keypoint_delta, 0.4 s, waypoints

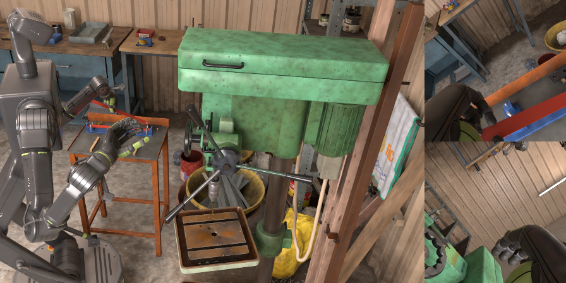R -181 627 1003, 84 -27 46, -44 12 89, 60, tips 15 9 124, 21 84 125, 4 84 125, -12 85 122, -27 87 109. L -456 985 1789, 8 100 -1, -3 -1 -100, 6, tips 17 -31 107, 18 -60 107, 7 -45 63, -10 -43 56, -22 -42 51. Base. Camera 1864, 2 54 84, 100 -4 0

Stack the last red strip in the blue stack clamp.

R500499500503501497498503505t500500500i500500500m500499500r500499500l500500500 L484500549501499506502499493t501494496i501504499m500501501r500500500l501501501 B500500500
